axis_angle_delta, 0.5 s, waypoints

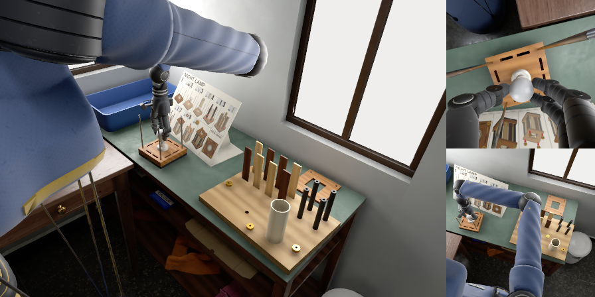R 678 176 877, -2 1 -100, 45 89 0, 35, tips 0 -29 176, 15 29 178, -15 28 178. Camera -178 -670 1611, 70 44 -56, 56 -83 5

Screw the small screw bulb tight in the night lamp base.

position: 0.1 0.1 0.1; rotation: -0.01 0.00 -1.00 46.6; gripper: 2.0; thumb: 0.0 1.2 -0.4; index: 0.0 -0.9 -0.2; middle: 0.0 -0.8 -0.2
